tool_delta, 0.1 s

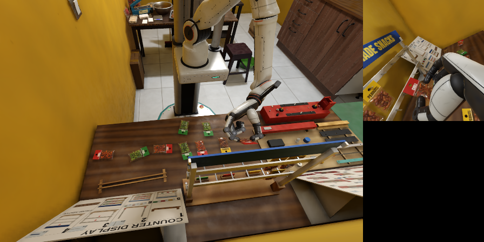R 251 552 319, 4 34 -94, -100 -3 -6, 24, tips 24 34 154, 24 95 157, 9 63 89, -15 61 80, -31 60 72. Base. Camera 743, 1 79 61, 100 -1 0

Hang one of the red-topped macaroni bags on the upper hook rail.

R543513513507527502485t500506498i500494498m500499500r500501500l501499500
